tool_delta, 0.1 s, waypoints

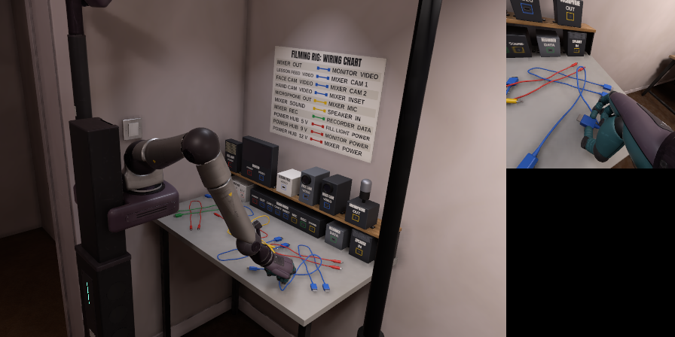R 129 829 1220, -1 91 41, 100 0 1, 6, tips 18 32 108, 18 61 108, 7 44 63, -10 41 57, -20 38 54. Base. Camera 858, 2 34 94, 100 -5 0

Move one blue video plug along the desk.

R496497522501500498494t503528479i506473480m500500500r500500499l501500500 B501500500
